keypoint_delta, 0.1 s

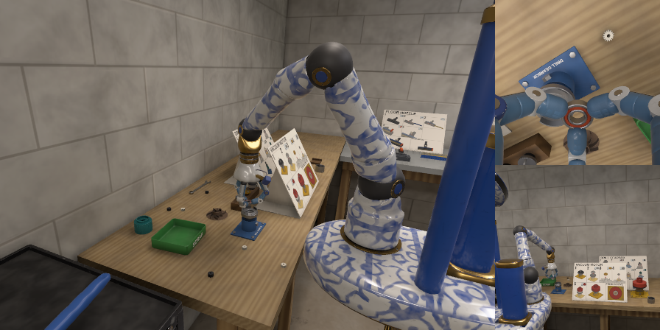R 15 434 865, 1 100 -1, -99 0 -10, 22, tips 0 -18 130, 16 9 130, -17 9 130. Base. Camera 1416, 1 32 95, 100 -3 0

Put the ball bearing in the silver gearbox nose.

R503499509486500501516501504t500511494i484491489m516492489
